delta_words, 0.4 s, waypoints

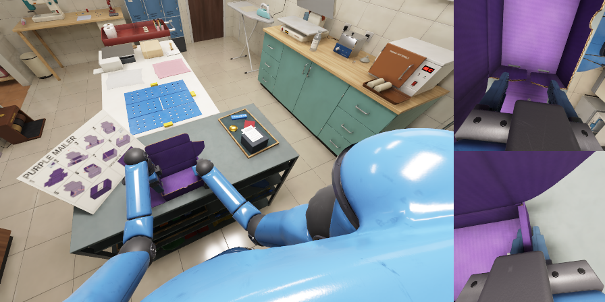R -144 794 487, -22 82 52, 90 -4 44, 14. L -330 739 365, 5 100 3, 43 0 -90, 72. Base. Camera 818, 0 80 60, 100 0 0

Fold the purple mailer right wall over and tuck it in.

R down 11 away 2 tipaway 1 tipright 1 close 4 L left 1 up 19 near 3 ccw 2 open 1 B500500500
